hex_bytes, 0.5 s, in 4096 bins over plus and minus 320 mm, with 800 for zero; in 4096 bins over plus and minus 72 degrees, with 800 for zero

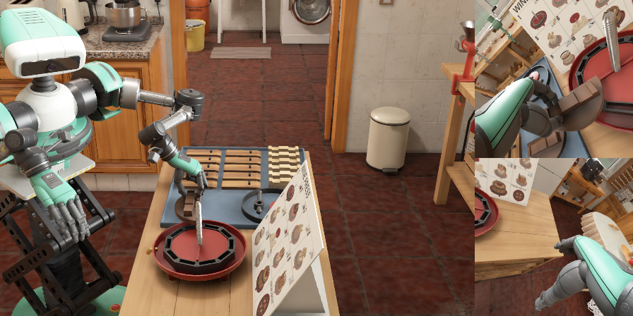R -399 761 1134, -1 100 0, 80 0 -60, 96, tips 15 -12 123, 21 106 124, 4 106 125, -13 107 122, -28 104 102. L -144 900 1494, 0 100 0, -100 0 3, 18, tips 15 -31 123, 23 -64 125, 6 -64 124, -10 -41 57, -22 -41 51. Base. Camera 1030, 0 46 89, 100 0 0

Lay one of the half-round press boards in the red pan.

800800800800800800000800800800800800800800800800800800800800800800AAC849844800800800F7C8008008008008008008008008007FA7F77F97FC7F57F6800800800
